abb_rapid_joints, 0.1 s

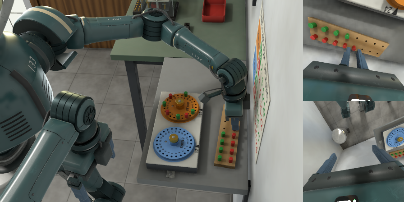R joints 102 34 -79 119 -73 100 -92, 344 -92 247, 0 0 -100, 0 100 0, 110. L joints 74 44 -79 74 -105 81 -139, 574 303 49, 11 2 -99, -19 98 0, 20. Torso joints 414. Base. Camera 653 -405 885, -31 62 -72, 93 36 -9
T_ROB_R: MoveAbsJ [101.6,33.8,-79.2,119.0,-73.0,100.1,-92.4], vmax, fine, tool0;
T_ROB_R: g_MoveTo 110.0;
T_ROB_L: MoveAbsJ [74.2,43.5,-79.4,73.7,-105.2,81.5,-139.1], vmax, fine, tool0;
T_ROB_L: g_MoveTo 19.9;
Set_torso [413.7];
Set_base [0.0,0.0,0.0];

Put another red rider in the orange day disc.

T_ROB_L: MoveAbsJ [73.7,43.5,-79.5,73.5,-105.5,80.7,-139.2], vmax, fine, tool0;
Set_base [-0.1,0.0,0.0];
